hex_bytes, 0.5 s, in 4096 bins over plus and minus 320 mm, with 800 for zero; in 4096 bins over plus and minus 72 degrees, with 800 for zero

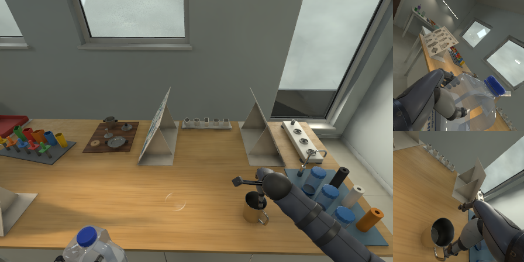R 236 605 438, 10 99 9, 19 -11 98, 96, tips 15 -13 123, 24 104 125, 7 107 125, -10 40 66, -22 39 60. L -291 564 208, 25 18 95, 97 0 -25, 61, tips 9 -8 124, 20 -84 125, 4 -85 125, -13 -86 121, -28 -86 109. Base. Head 0 37. Camera 1636, 0 60 80, 100 0 0

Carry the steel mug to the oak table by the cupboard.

8287C993D80680A80000080080080080080080080080080080080080080080080080080080080080080084A800800800800800800800800800800800800800800800800800800800800
